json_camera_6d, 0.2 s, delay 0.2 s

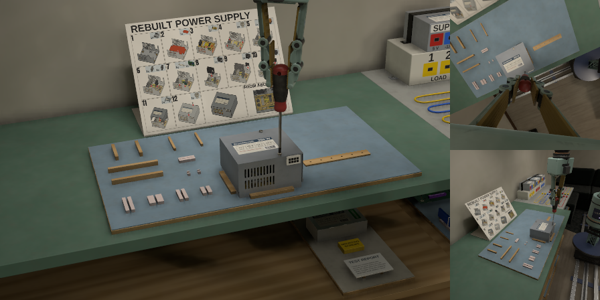R 115 -155 1446, 2 88 47, 96 11 -27, 30. Base. Camera 816, -3 -89 -46
{"arm": {"position": [0.115, -0.155, 1.446], "rotation": [0.287, -0.452, 0.845, 0.958, 0.113, -0.265], "gripper": 0.030}, "base": [0.000, 0.000, 0.000]}

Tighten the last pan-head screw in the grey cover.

{"arm": {"position": [0.116, -0.153, 1.446], "rotation": [0.806, -0.304, 0.508, 0.591, 0.367, -0.718], "gripper": 0.021}, "base": [0.000, 0.000, 0.000]}
